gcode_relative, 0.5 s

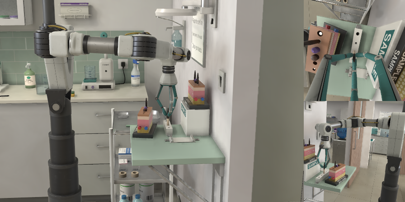R 505 101 92, 0 0 -100, 97 -23 0, 9, tips 0 -11 199, 9 5 199, -10 6 199. Base. Camera 518 -1808 611, -5 97 -23, 100 5 0

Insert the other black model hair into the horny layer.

G91 G1 X0.0 Y0.0 Z0.0 A0.0 B0.0 C0.0 S0.0
M100 (thumb) 0.0 9.0 -4.0
M100 (index) -12.3 -6.8 -6.3
M100 (middle) 13.2 -7.2 -5.9
